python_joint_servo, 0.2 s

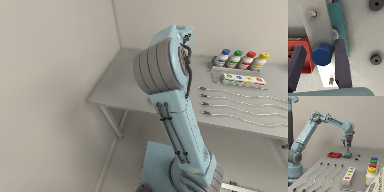R joints -64 35 -72 97 28 96 40, 515 211 109, 1 39 -92, 100 0 1, 44. Torso joints 370. Camera 13 200 490, 60 12 -79, 20 -98 0
arm.servo_j([-1.114, 0.612, -1.260, 1.699, 0.485, 1.684, 0.696])
arm.gripper.move(0.044)
torso.move(0.370)

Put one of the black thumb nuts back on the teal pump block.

arm.servo_j([-1.091, 0.582, -1.246, 1.613, 0.415, 1.749, 0.715])
